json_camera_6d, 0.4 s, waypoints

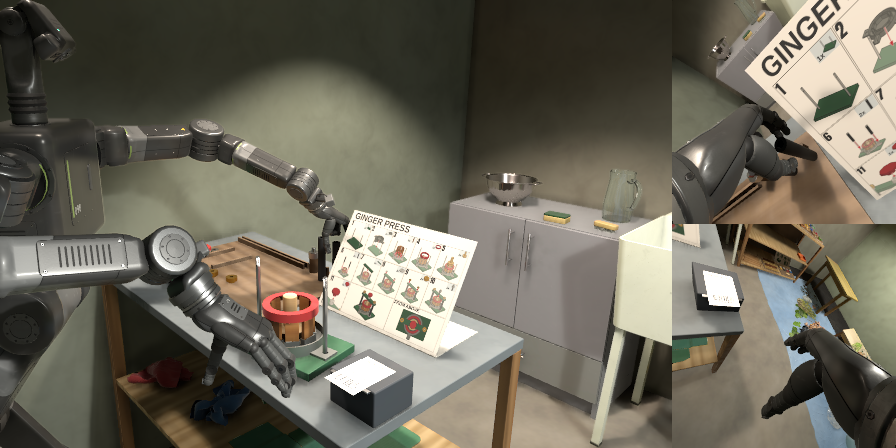R -129 228 799, -1 96 28, 100 2 -4, 96, tips 15 -12 123, 21 106 124, 4 106 125, -13 107 122, -28 104 102. L 1 68 1570, -1 96 28, -81 15 -56, 37, tips 15 -21 124, 23 -73 125, 6 -73 125, -10 -40 66, -22 -40 59. Base. Camera 1434, 1 -96 -28
{"right": {"position": [-0.129, 0.228, 0.799], "rotation": [0.041, -0.282, 0.959, 0.999, 0.024, -0.036], "gripper": 0.096, "thumb": [0.015, -0.012, 0.123], "index": [0.021, 0.106, 0.124], "middle": [0.004, 0.106, 0.125], "ring": [-0.013, 0.107, 0.122], "little": [-0.028, 0.104, 0.102]}, "left": {"position": [0.001, 0.068, 1.570], "rotation": [0.582, 0.233, -0.779, -0.813, 0.152, -0.562], "gripper": 0.037, "thumb": [0.015, -0.021, 0.124], "index": [0.023, -0.073, 0.125], "middle": [0.006, -0.073, 0.125], "ring": [-0.010, -0.040, 0.066], "little": [-0.022, -0.040, 0.059]}, "base": [0.000, 0.000, 0.000]}

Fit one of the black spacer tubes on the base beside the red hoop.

{"right": {"position": [-0.130, 0.228, 0.799], "rotation": [0.041, -0.283, 0.958, 0.999, 0.024, -0.036], "gripper": 0.096, "thumb": [0.015, -0.012, 0.123], "index": [0.021, 0.106, 0.124], "middle": [0.004, 0.106, 0.125], "ring": [-0.013, 0.107, 0.122], "little": [-0.028, 0.104, 0.102]}, "left": {"position": [0.001, 0.068, 1.570], "rotation": [0.582, 0.233, -0.779, -0.813, 0.152, -0.562], "gripper": 0.032, "thumb": [0.015, -0.027, 0.124], "index": [0.023, -0.069, 0.125], "middle": [0.007, -0.068, 0.125], "ring": [-0.010, -0.040, 0.066], "little": [-0.021, -0.039, 0.058]}, "base": [0.000, 0.000, 0.000]}
